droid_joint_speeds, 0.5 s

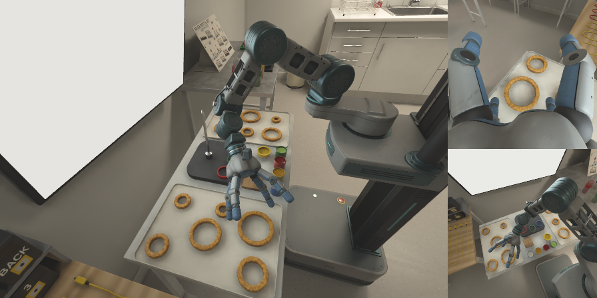R joints 6 -34 53 104 -64 15 62, 383 402 118, -48 72 -49, 78 10 -61, 160, tips 0 -101 153, 97 0 155, 0 97 155, -97 0 156. Torso joints 581. Base. Camera 351 716 632, 25 -69 -67, -96 -29 -6

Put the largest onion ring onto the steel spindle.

[-0.03, 0.03, 0.08, -0.10, -0.06, 0.06, -0.02, 0.00, 0.000, 0.000, 0.000, 0.002, 0.000, -0.002, 0.000, 0.002, -0.001, -0.002, 0.000, -0.002, 0.000, 0.000, 0.000, 0.000]
